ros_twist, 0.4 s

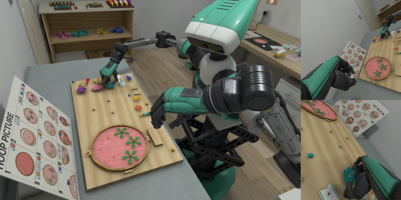R 554 -252 848, 1 1 -100, 79 61 1, 25, tips 16 19 106, 16 75 107, 6 44 68, -10 40 61, -21 40 55. L 440 382 1157, 20 -16 -97, -77 59 -26, 12, tips 15 -33 125, 21 -60 125, 4 -60 126, -12 -61 122, -28 -63 109. Base. Camera 583 724 1504, -21 -76 -61, -97 22 6

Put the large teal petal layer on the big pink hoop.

right_twist: {linear: {x: -0.006, y: 0.077, z: 0.077}, angular: {x: 0.00, y: 0.00, z: 0.00}}
right_gripper: {position: 0.010}
right_thumb: {thumb_x: 0.000, thumb_y: 0.000, thumb_z: 0.000}
right_index: {index_x: 0.000, index_y: 0.000, index_z: 0.000}
right_middle: {middle_x: 0.000, middle_y: 0.000, middle_z: 0.000}
right_ring: {ring_x: 0.000, ring_y: 0.004, ring_z: -0.004}
right_little: {little_x: 0.000, little_y: 0.000, little_z: 0.000}
left_twist: {linear: {x: 0.000, y: 0.000, z: 0.000}, angular: {x: 0.00, y: 0.00, z: 0.00}}
left_gripper: {position: 0.012}
left_thumb: {thumb_x: 0.000, thumb_y: 0.000, thumb_z: 0.000}
left_index: {index_x: 0.000, index_y: 0.000, index_z: 0.000}
left_middle: {middle_x: 0.000, middle_y: 0.000, middle_z: 0.000}
left_ring: {ring_x: 0.000, ring_y: 0.000, ring_z: 0.000}
left_little: {little_x: 0.000, little_y: 0.000, little_z: 0.000}
cmd_vel: {linear: {x: 0.000, y: 0.000}, angular: {z: 0.000}}
